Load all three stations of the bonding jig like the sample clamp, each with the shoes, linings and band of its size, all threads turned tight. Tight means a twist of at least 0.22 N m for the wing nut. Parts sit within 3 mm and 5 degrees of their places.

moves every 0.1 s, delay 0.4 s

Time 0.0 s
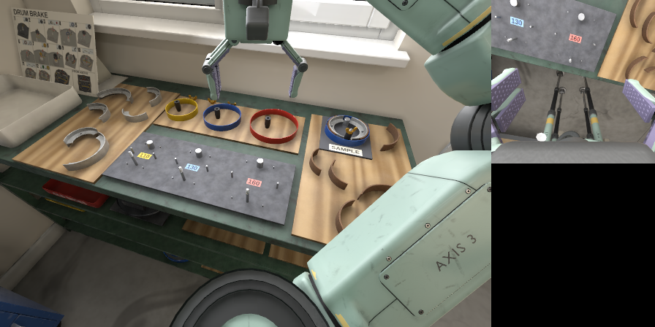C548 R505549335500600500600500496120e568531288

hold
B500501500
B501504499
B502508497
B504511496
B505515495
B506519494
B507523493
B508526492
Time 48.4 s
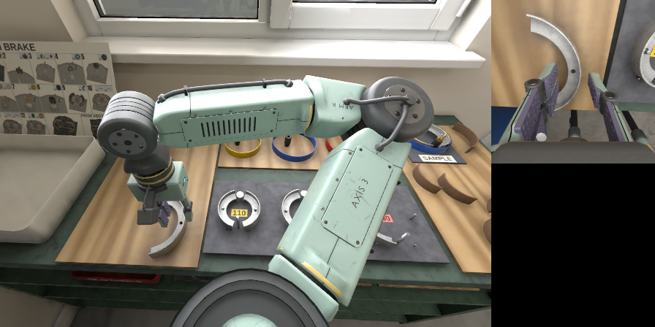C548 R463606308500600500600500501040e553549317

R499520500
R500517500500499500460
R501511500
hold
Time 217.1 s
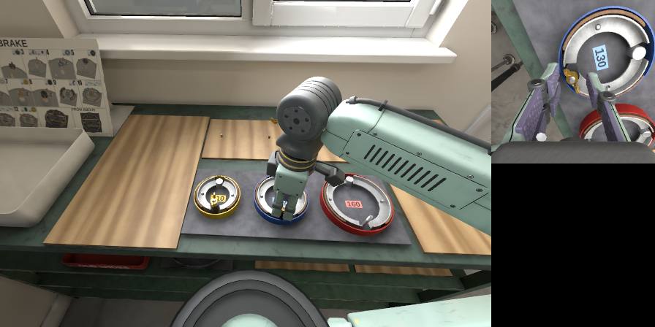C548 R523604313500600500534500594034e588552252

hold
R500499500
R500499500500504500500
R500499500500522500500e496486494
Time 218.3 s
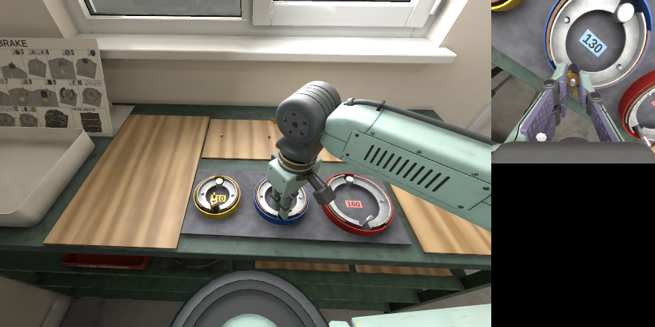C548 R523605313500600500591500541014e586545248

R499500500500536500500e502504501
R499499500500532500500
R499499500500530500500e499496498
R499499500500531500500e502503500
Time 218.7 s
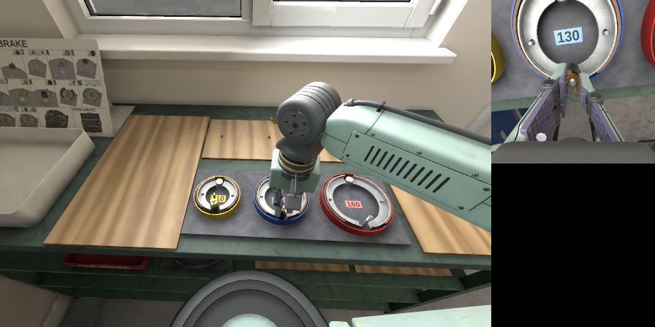C548 R523605313500600500596500472014e586546249

R499500500501531501500
R500500500500496500500e500499499
hold
hold
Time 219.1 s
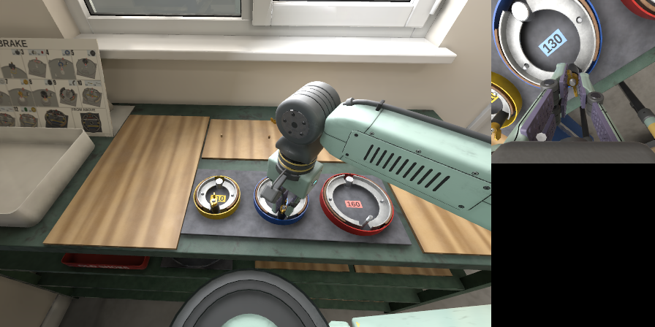C548 R523605313501600499568499426014e586545249

hold
hold
R500500500501500500517
R500500500501500501500
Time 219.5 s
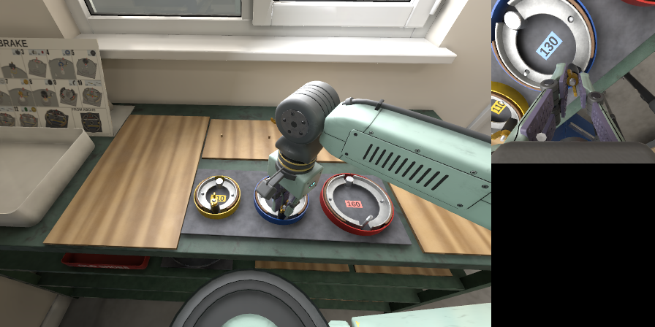C548 R523605313501600499566499425014e586545249

hold
R500498500
R500488500
R501478501500499500506
R505479508
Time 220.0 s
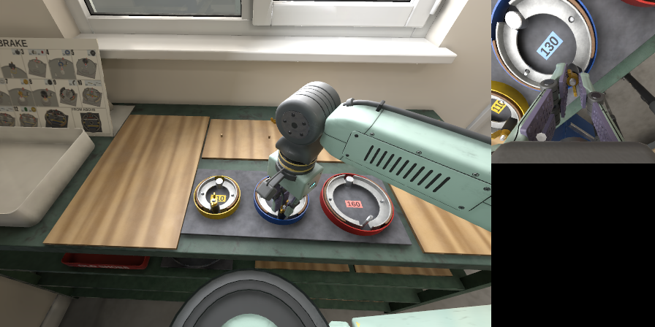C548 R523605313500600500566500425020e586546248

R510487517500498500500
R519495532500497500500e500501516
R527498546500495500500e500503524
R532500553500494499500e499505531
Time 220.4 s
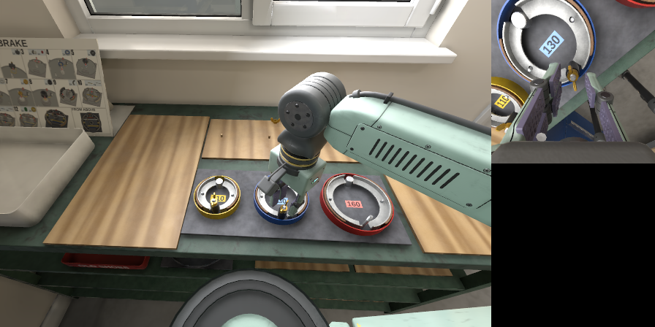C548 R523598313500600500566500425036e586544248

R534501556500494499500e499507532
R534500556501494500500e497507534
R534500557501494500500e495507535
R533501556501494499500e493508537
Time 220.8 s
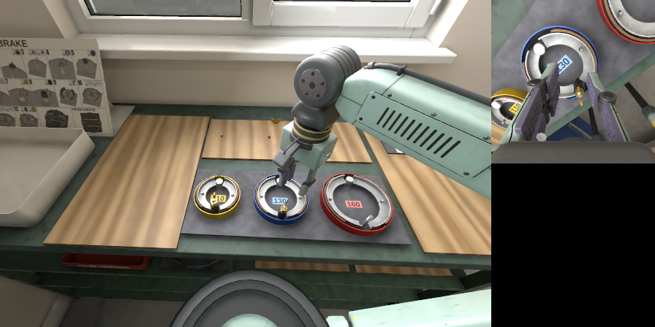C548 R532596328499600500570500429037e586545258

R534501556501494499500e490507538
R534500556501494499500e487505540
R533501555501494499500e484506541
R531504553501494499500e482508540
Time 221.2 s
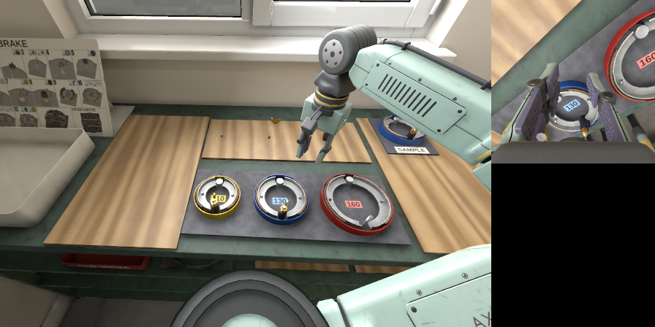C548 R547596352499600499576500435037e584549273

R528509547502495499500e482508538
R519516531502496499500
R509521515
R503516506
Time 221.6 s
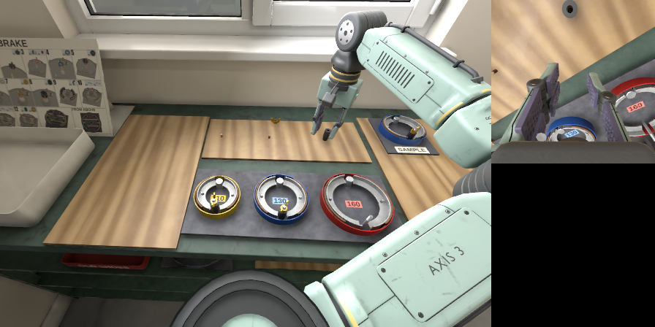C548 R559596372499600499581500441037e579551286

R501507502
hold
hold
R502509499
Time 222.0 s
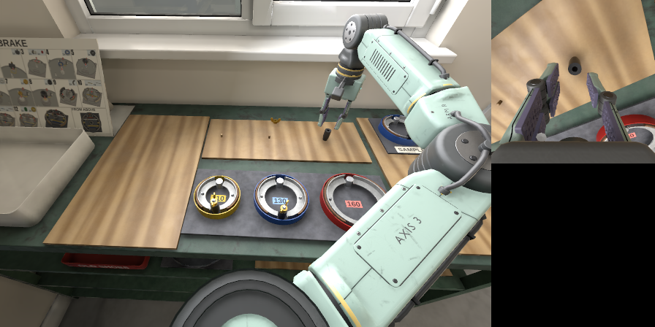C548 R568603386499600500584501446037e574556298

R503517499500500499464
R502514499
hold
hold
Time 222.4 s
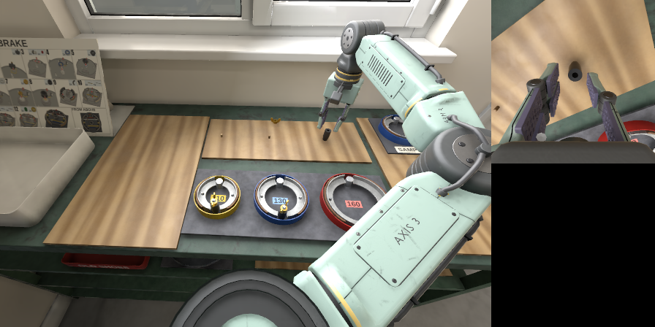C548 R568604387500600500584501446037e575557297

R500500500
hold
R500499500
R500492500
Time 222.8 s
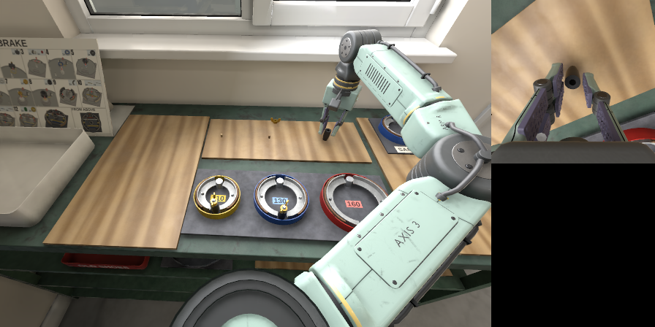C548 R569609386500600500584500446021e575559297

R500483500
R500470500e494484502
R500462498500499500500e493480501
R500459488500491500500e498478493
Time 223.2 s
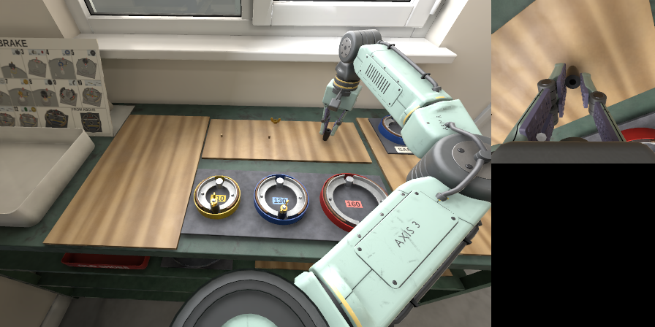C548 R569608386500600500584500446018e575558297

R500465474500480500500
R501478456500467501500
R502491442499456501500e526502449
R502499435499451500500e526506443
